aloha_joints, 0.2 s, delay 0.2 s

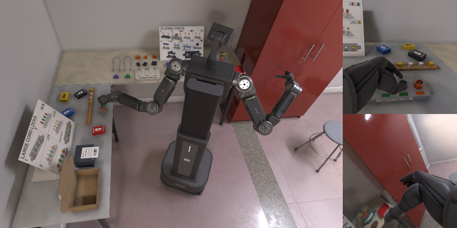R joints -29 34 72 128 90 -64 54, 345 -460 367, 66 68 -32, 72 -70 1, 81, tips 13 -10 103, 18 89 104, 3 90 105, -11 90 102, -24 88 86. L joints -38 10 83 85 28 -37 69, -48 740 51, 51 43 -74, 65 -76 0, 7, tips 12 -26 105, 13 -53 105, 5 -37 59, -8 -34 53, -18 -33 47. Torso joints 795. Base. Camera -1031 -50 1309, 63 15 -77, 30 -95 6
[-0.655, 0.180, 1.445, 1.481, 0.493, -0.643, 1.206, 0.08, 0.012, -0.026, 0.105, 0.013, -0.053, 0.105, 0.005, -0.037, 0.059, -0.008, -0.034, 0.053, -0.018, -0.033, 0.047, -0.512, 0.594, 1.249, 2.227, 1.579, -1.115, 0.949, 1.00, 0.013, -0.010, 0.103, 0.018, 0.089, 0.104, 0.003, 0.090, 0.105, -0.011, 0.090, 0.102, -0.024, 0.088, 0.086, 0.795, 0.000, 0.000, 0.000]

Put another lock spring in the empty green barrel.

[-0.678, 0.186, 1.456, 1.493, 0.516, -0.660, 1.205, 0.10, 0.012, -0.025, 0.105, 0.012, -0.055, 0.105, 0.005, -0.036, 0.062, -0.008, -0.034, 0.055, -0.018, -0.034, 0.048, -0.512, 0.594, 1.249, 2.227, 1.579, -1.115, 0.949, 1.00, 0.013, -0.010, 0.103, 0.018, 0.089, 0.104, 0.003, 0.090, 0.105, -0.011, 0.090, 0.102, -0.024, 0.088, 0.086, 0.796, 0.000, 0.000, 0.000]
